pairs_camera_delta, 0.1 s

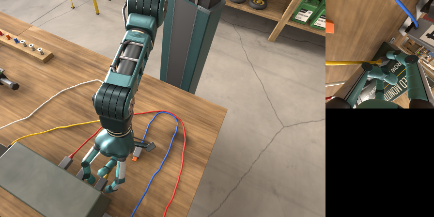R -155 188 502, -34 91 23, -25 15 -96, 40, tips 0 29 106, 24 14 152, -24 14 152. Base. Camera 1455, 6 -53 -84

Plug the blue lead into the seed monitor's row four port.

position x=+2 y=-6 z=-3 grip=-1 thumb thumb_x=+0 thumb_y=+0 thumb_z=+0 index index_x=+0 index_y=+0 index_z=+0 middle middle_x=+1 middle_y=+0 middle_z=+0 | base forward=+0 left=+0 turn_left=+0.0
